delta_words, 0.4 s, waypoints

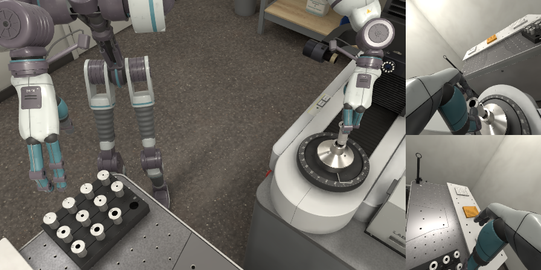R -292 567 440, 0 100 0, 8 0 -100, 119, tips 21 -14 152, 30 130 154, 6 130 155. L 397 761 684, 1 99 -13, 28 12 95, 16, tips 24 -33 134, 26 -82 136, 9 -56 79. Camera 954, -1 76 65, 100 1 0

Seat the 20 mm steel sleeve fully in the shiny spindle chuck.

R right 0 L left 1 down 4 away 1 close 15t501485492i503515492m500500500
